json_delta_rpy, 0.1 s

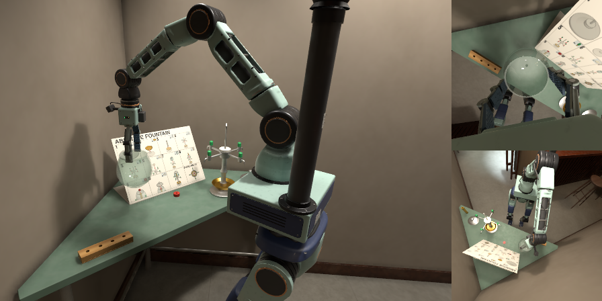R 582 80 270, 1 0 -100, 58 -82 0, 102. Base. Camera -226 706 658, 50 -80 -35, -84 -54 5

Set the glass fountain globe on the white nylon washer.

{"arm": {"position": {"x": -8.2, "y": -17.4, "z": 13.8}, "rotation": {"roll": -0.3, "pitch": 0.0, "yaw": -1.6}, "grip": 0.63}}
